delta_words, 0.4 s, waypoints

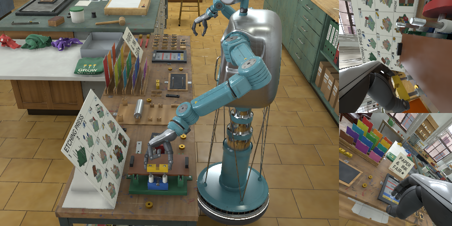R 192 739 2122, 0 100 0, -96 0 29, 27, tips 14 26 124, 21 68 125, 4 68 125. L -41 832 963, -3 71 -70, 100 0 -4, 47, tips 15 -6 125, 16 -90 126, 6 -45 63. Base. Camera 949, 0 53 85, 100 0 0

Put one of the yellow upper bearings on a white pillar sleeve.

R right 0 open 1t500500500i500500500m500500500 L down 10 close 15t502472497i502529498m500500501 B500500500
